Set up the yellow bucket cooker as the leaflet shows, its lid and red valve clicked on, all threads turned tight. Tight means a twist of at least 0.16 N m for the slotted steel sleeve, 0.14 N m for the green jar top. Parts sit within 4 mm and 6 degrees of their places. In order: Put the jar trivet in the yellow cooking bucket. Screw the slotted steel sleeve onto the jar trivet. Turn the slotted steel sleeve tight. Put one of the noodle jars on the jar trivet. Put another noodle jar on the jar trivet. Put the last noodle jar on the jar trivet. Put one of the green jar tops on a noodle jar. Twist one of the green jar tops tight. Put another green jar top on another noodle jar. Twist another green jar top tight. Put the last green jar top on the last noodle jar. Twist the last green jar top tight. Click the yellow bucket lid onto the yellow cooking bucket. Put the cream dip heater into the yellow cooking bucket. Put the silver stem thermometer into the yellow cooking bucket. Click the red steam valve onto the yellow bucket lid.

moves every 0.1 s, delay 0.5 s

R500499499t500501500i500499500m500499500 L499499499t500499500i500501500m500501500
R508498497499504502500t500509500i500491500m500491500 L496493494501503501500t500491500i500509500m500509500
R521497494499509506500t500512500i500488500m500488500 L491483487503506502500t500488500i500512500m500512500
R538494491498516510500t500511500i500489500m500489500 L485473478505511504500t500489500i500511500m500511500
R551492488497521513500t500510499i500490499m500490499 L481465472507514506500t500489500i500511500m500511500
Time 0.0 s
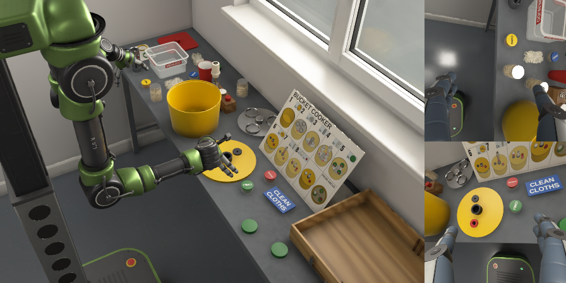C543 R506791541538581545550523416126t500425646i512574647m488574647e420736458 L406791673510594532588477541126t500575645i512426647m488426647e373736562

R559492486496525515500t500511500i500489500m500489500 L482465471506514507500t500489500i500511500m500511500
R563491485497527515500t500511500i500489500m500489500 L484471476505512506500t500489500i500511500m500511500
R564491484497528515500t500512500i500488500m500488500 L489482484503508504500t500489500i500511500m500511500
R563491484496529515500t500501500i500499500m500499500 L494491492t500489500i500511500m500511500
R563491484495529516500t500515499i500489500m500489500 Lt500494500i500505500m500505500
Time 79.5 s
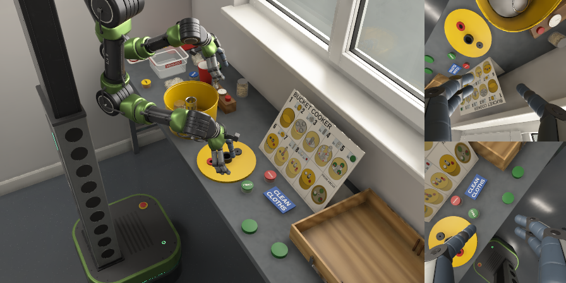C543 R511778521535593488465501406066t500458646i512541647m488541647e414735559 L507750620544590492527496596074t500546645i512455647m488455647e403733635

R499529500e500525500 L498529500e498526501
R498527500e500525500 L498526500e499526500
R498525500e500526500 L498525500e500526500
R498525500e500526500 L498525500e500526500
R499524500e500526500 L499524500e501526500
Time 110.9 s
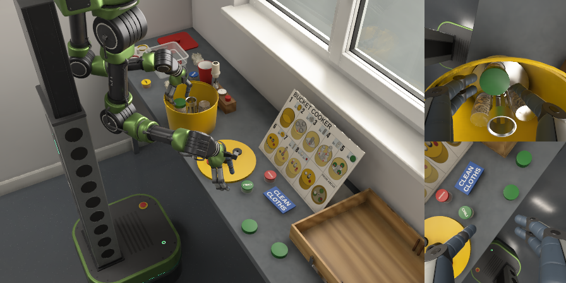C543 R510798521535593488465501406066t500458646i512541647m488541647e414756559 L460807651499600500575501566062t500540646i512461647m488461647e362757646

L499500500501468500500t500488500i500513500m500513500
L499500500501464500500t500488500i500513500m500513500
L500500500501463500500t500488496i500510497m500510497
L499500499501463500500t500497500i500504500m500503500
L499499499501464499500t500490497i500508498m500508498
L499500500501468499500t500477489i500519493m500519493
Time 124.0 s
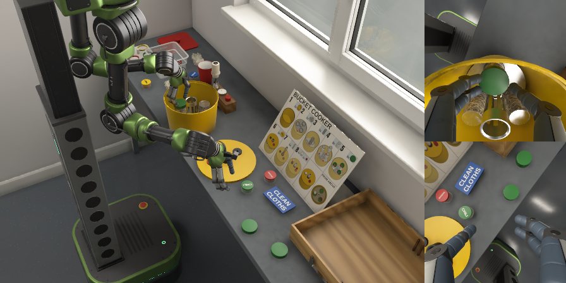C543 R510798521535593488465501406066t500458646i512541647m488541647e414756559 L461809651500600500561500579052t500535646i512467647m488467647e364757647

L499510500
L499509500
L499506500
L499503500
hold
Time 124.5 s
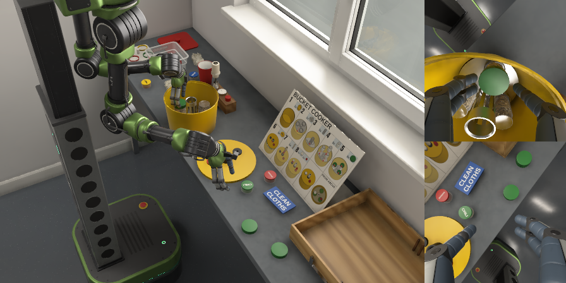C543 R510798521535593488465501406066t500458646i512541647m488541647e414756559 L461809651500600500529500596061t500540646i512462647m488461647e370758646

hold
hold
Lt500496500i500504500m500504500
Lt500489500i500511500m500512500
Lt500487498i500510499m500510499
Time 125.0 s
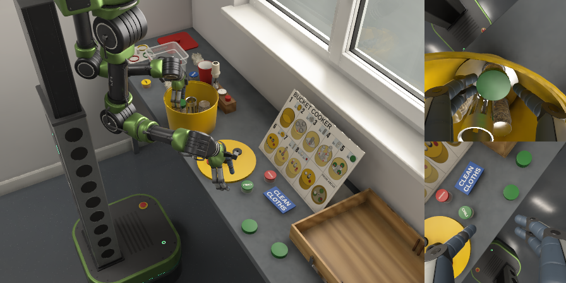C543 R510798521535593488465501406066t500458646i512541647m488541647e414756559 L461812651500600500526500596061t500540646i512462647m488461647e370758646

Lt500472491i500522495m500521495
Lt500458479i500534488m500533488
Lt500456476i500538485m500537485
L499501500t500455476i500542483m500541483
L500508499i500543483m500542483
L501515499500501500500t500457477
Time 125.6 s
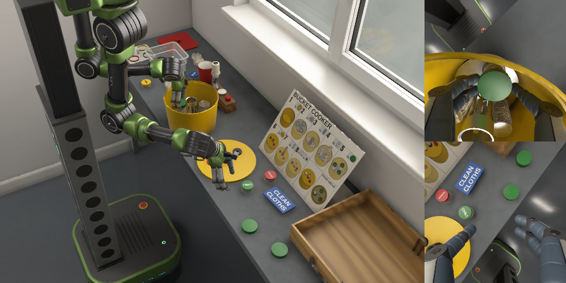C543 R510798521535593488465501406066t500458646i512541647m488541647e414756559 L460813651500600500527500596051t500534646i512466647m488467647e370758646

L501516499500507500500
L500517499500513500500t500455476i500540485m500540485
L500516498500522500500
L501515498500528501500
L501515498500532501500
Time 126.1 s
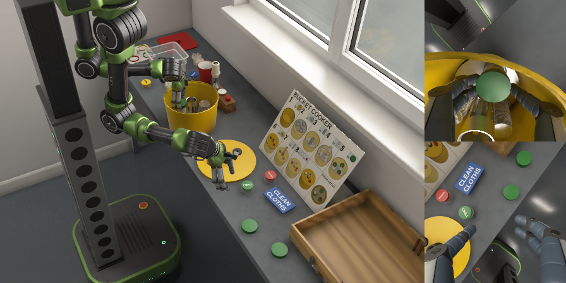C543 R510798521535593488465501406066t500458646i512541647m488541647e414756559 L461813651500600500527500596047t500530644i512466646m488467646e370758646

L501515498500532500500
L500514498501529500500
L500514498501524500500
L500514499501516500500
hold
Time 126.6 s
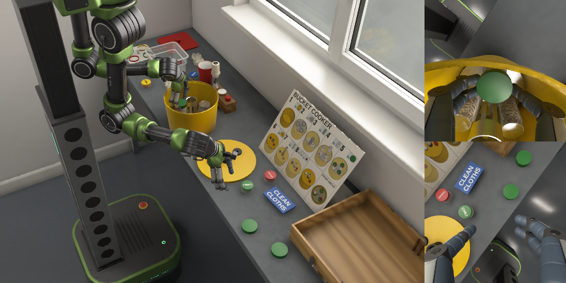C543 R510798521535593488466501406066t500458646i512541647m488541647e414756559 L461814651500600500551500586047t500532643i512467645m488468645e368758646

hold
hold
hold
R509506492501502503500t500495500i500505500m500505500 L499507499t500475492i500521496m500521496
R517513483503504506500 L499502499500501500500t500501500i500501500m500501500
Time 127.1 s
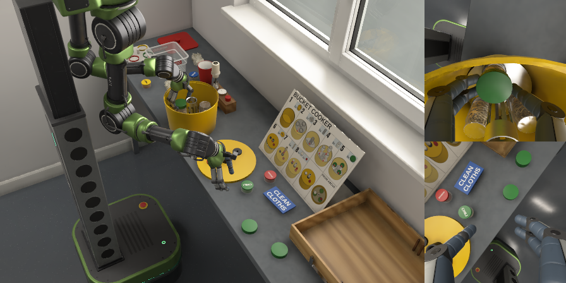C543 R510798521535593488465501406066t500458646i512541647m488541647e414756559 L462814651500600500577500564047t500531643i512467645m488468645e363757646

R527521472505506509500i500504500 L499502499t500501500i500499500m500499500
R533526465506508511500 L499502499t500502500i500497500m500498500
R535529461506509514500 Lt500502500i500497500m500497500
R534529461506509515500 Lt500505501i500495501m500494501
R530528465506508515500 Lt500506502i500495501m500494501
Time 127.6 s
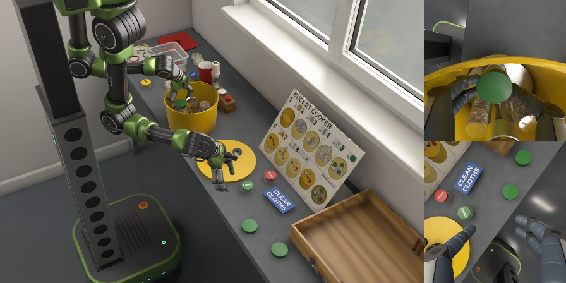C543 R511799520533594489464501407070t500456646i512543647m488543647e415756558 L461814651500600500578500563048t500532643i512467646m488468646e362757646

R525526471505508514500 L499498500i500497501
R517524481504506511500 L499487500i500499500
R509520490503504507500 L499475501500499499500
R503513496 L500464503500495498500
R499506499500501501500 L501457507500489496500
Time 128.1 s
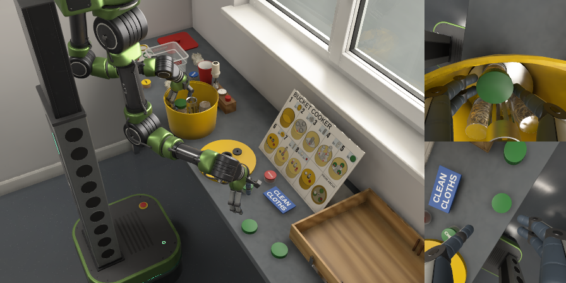C543 R525811504514599495453502412075t500453646i512546647m488546647e436758544 L462814651500600500578500562059t500538644i512462646m488462646e362757646

L500454514501485494500
L498454520501484493500
L490461526501485493500
L481470530502486493500
L470482534503487493500
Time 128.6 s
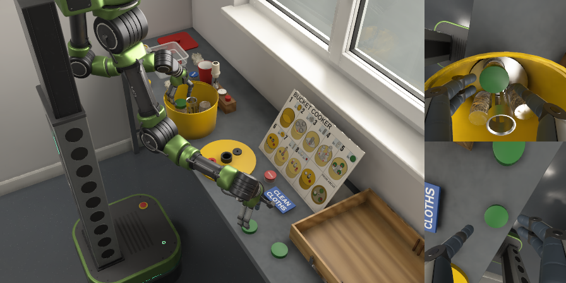C543 R531821498500600500447500415075t500453646i512546647m488546647e451755533 L462806651501600500576499565065t500541645i512460647m488460647e362757646

L462493537504487492500
L459507539504486492500
L459519539505486492500
L462529538506486493500
R500499500 L464535537506486493500
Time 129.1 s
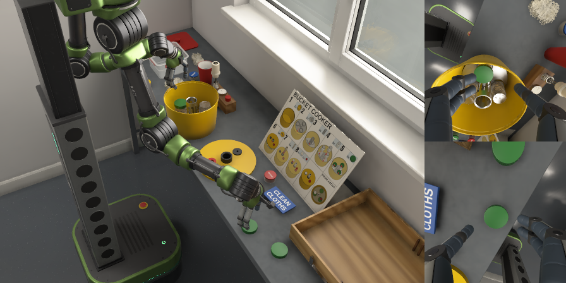C543 R531821498500600500447500415075t500453646i512546647m488546647e451755533 L459789661512599503559491580065t500541645i512460647m488460647e360757645

L467538534506487493500
L469537531505488494500
L475531524504490495500
L481523518503492496500
L489513511
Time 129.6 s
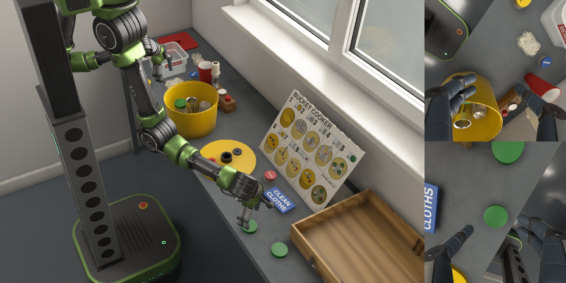C543 R530821498500600500447500415075t500453646i512546647m488546647e451755533 L443794678522597512540480590065t500541645i512460647m488460647e341751638

hold
hold
hold
L499500500
hold
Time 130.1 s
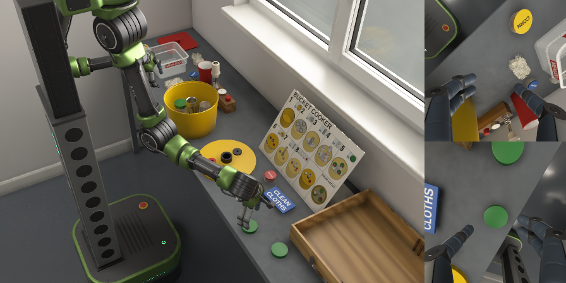C543 R531821497500600500447500415075t500453646i512546647m488546647e451755533 L432808690527594522523472593065t500541645i512460647m488460647e336747627

hold
hold
L499501501
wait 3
R499509500
R499518500
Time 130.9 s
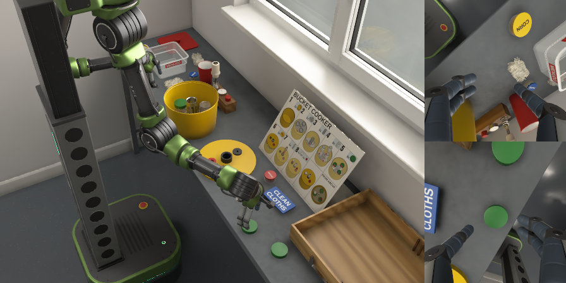C543 R531821497500600500447500415075t500453646i512546647m488546647e451755533 L432809691527594523522471593065t500541645i512460647m488460647e336747626

R498526501
R499528501
R499525501
R499519500
R499511500
hold
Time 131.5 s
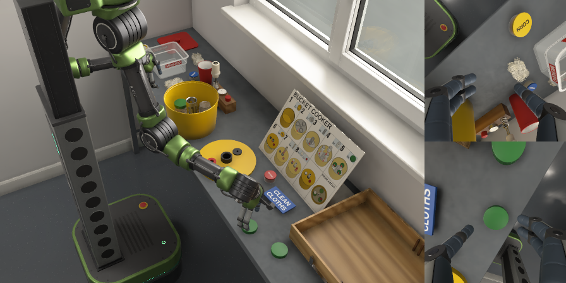C543 R530824497500600500447500415075t500453646i512546647m488546647e452754532 L432809691527594522522471593065t500541645i512460647m488460647e336747625

hold
hold
hold
hold
hold
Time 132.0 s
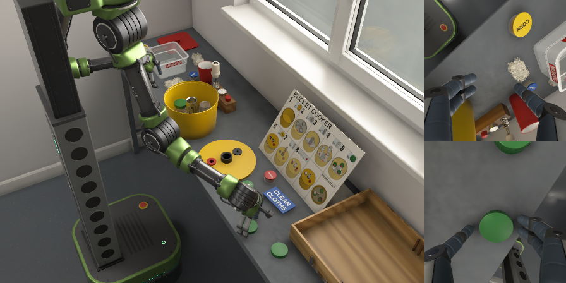C543 R530834498500600500447500415075t500453646i512546647m488546647e453754531 L432809691527594522522471593065t500541645i512460647m488460647e336747625

R499499501
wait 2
Rt500508500i500492500m500492500
Rt500511500i500488500m500488500
Rt500511500i500488500m500488500
Rt500507500i500493500m500493500
Rt500506499i500495500m500495500
Rt500514496i500490498m500490498
Rt500522493i500484496m500484496
Rt500521494i500483496m500483496
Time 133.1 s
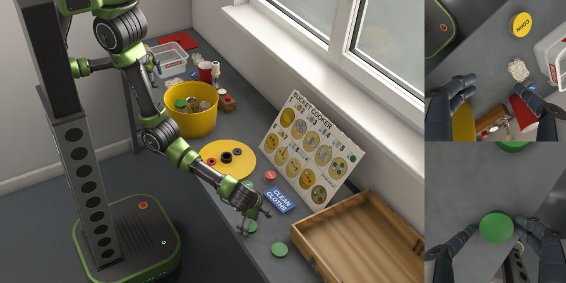C543 R530834498500600500447500415063t500459646i512540647m488540647e453754531 L432809691527594523522471593065t500541645i512460647m488460647e336747625

R499494501500499500500t500521495i500482496m500481496
R499485502500497500500
R497477508500493500500
R494472519500488500500i500482496
R490471533500484501500
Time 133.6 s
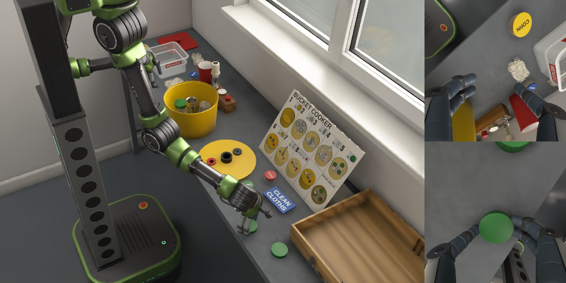C543 R530834498500600500447500415049t500467645i512533646m488534646e453754531 L432809691527594523522471593065t500541645i512460647m488460647e336747625

R486471546500482501500
R483472555501483501500
R481473559501484501500
R481475561501485501500
R482476561501485500500
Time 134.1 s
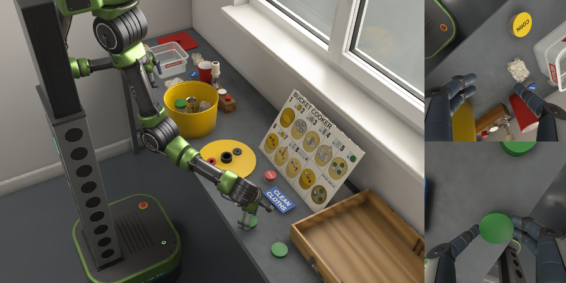C543 R530828500500600500453500412049t500467645i512533646m488534646e452755533 L432809691527594523522471593065t500541645i512460647m488460647e336747625

R482477561501485500500
R481477561502485500500
R481478561502486501500
R481478561502486501500
R481478561501486500500
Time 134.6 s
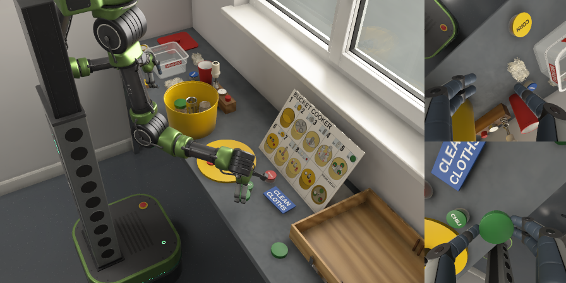C543 R524816523499600500477499403049t500467645i512533646m488534646e442757543 L432809691527594523522471593065t500541645i512460647m488460647e336747625

R481479561501486500500
R481479561501487500500
R481479561501487500500
R481480562501487500500
R480481562501487500500
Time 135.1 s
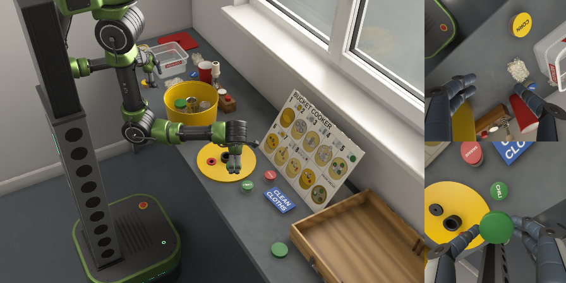C543 R516806550499600500499500400049t500467645i512533646m488534646e432758548 L432809691527594523522471593065t500541645i512460647m488460647e336747625

R481482562501488500500
R481482563501488500500
R481484563501488500500
R480487564501489500500
R480489564501489500500
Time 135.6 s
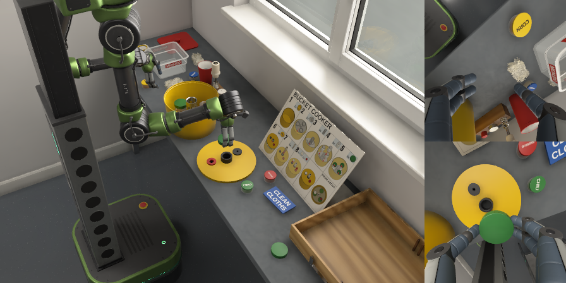C543 R508797577499600500519500402049t500467645i512533646m488534646e429758548 L432809691527594522522471593065t500541645i512460647m488460647e336747625

R480492565501489499500
R481495565501489499500
R481498565501488499500
R481502564501488500500
R481506562501487500500
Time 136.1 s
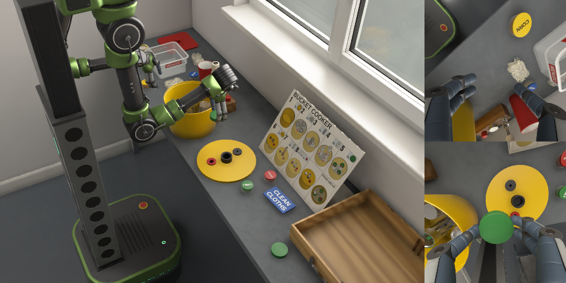C543 R501790605499600500537500407049t500467645i512533646m488534646e434758550 L432809691527594522522471593065t500541645i512460647m488460647e336747625

R484510552500487500500
R489513538501487500500
R494516522501490500500
R497520510501494500500
R498518502
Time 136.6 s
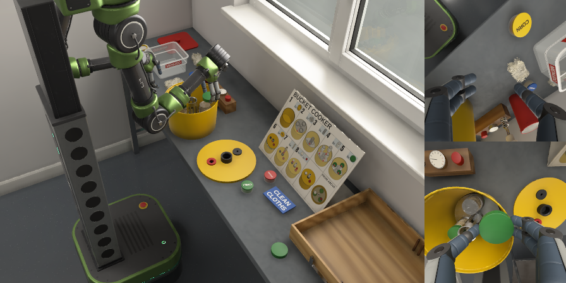C543 R493788633501600500553499415049t500467645i512533646m488534646e443757560 L432809691527594522522471593065t500541645i512460647m488460647e336747625

R499511499
hold
hold
hold
hold
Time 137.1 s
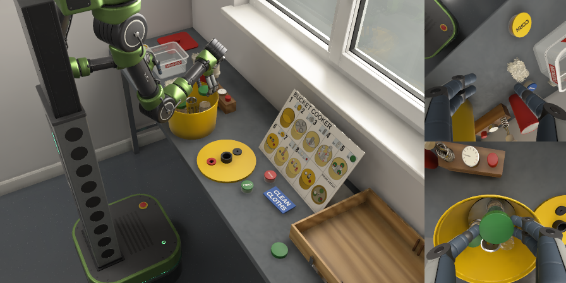C543 R488794649501600500566499425049t500467645i512533646m488534646e447754570 L432809691527594522522471593065t500541645i512460647m488460647e336747625

hold
hold
R499499498
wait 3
R499511498499500500500
R498523498498499500500
R498533498
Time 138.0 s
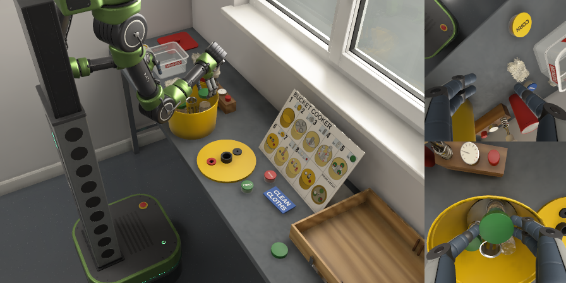C543 R488797649501600500567500425049t500467645i512533646m488534646e447754569 L432809691527594522522471593065t500541645i512460647m488460647e336747625

R499536499
R499531499
R499522499500503500500
R500512499500517500500
R500505499500532500500
R500503499500543499500
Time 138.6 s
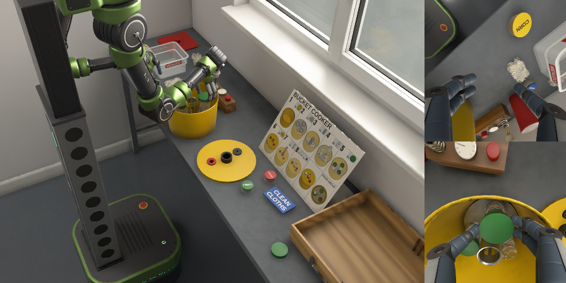C543 R488804649500600498567498426049t500467645i512533646m488534646e446754569 L432809691527594522522471593065t500541645i512460647m488460647e336747625

R500503499500545499500
R500502499501533500500
R499502499501518500500
hold
R499502499
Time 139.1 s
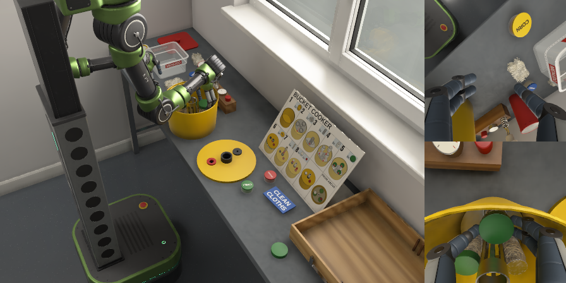C543 R488812649500600498554498416048t500467645i512533646m488534646e445755567 L432809691527594522522471593065t500541645i512460647m488460647e336746625

hold
Rt500515497i500486497m500485497
Rt500505499i500495499m500495499
Rt500499500i500501500m500501500
Rt500498500i500502500m500502500
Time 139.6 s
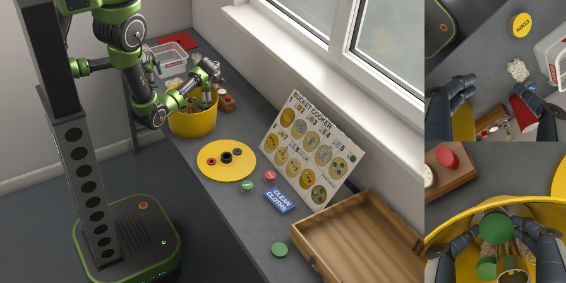C543 R488812649499600498514498401048t500467645i512533646m488534646e441757563 L432809691527594522522471593065t500541645i512460647m488460647e336747625

Rt500497500i500503500m500503500
Rt500496500i500504500m500504500
hold
Rt500497500m500502500
hold
R500494499
R500489499t500499501
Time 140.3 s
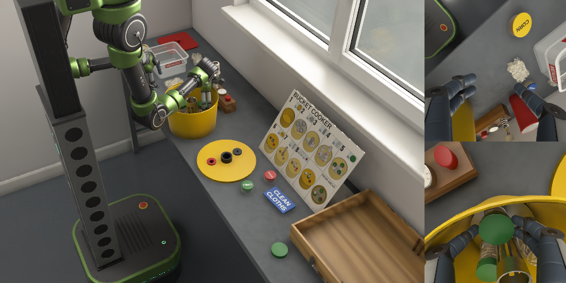C543 R488813649499600498514498401054t500465645i512536646m488536646e440757563 L432809691527594522522471593065t500541645i512460647m488460647e336747625

R500484499
R499483499
R499487499
hold
hold
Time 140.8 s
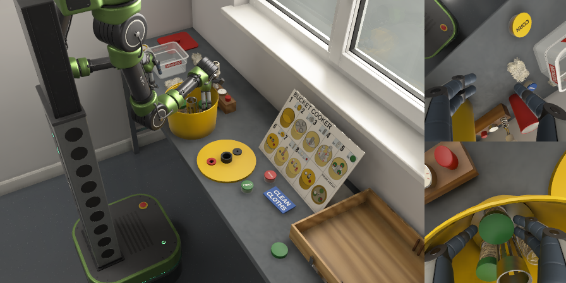C543 R488812649499600498514498401060t500461645i512538646m488539646e440757562 L432809691527594522522471593065t500541645i512460647m488460647e336747625

hold
hold
R500500500500492500500t500508500i500492500m500492500
R499500499500484500500t500512500i500488500m500488500
R499500499501474500500t500512500i500488500m500488500
